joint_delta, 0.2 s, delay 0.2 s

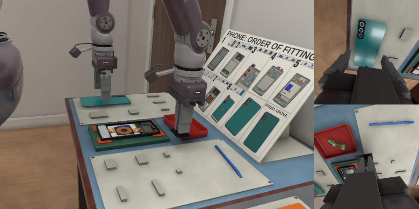R joints -10 53 -4 98 -1 32 11, 506 -112 58, 2 0 -100, 0 -100 0, 9. L joints 4 28 25 115 0 12 -4, 374 213 43, 0 0 -100, 1 -100 0, 94. Torso joints 697. Base. Camera 194 -640 362, 38 84 -38, 92 -38 8

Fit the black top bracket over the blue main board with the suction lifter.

R397453529571500455608491 L500500500499500500500501 B500500500
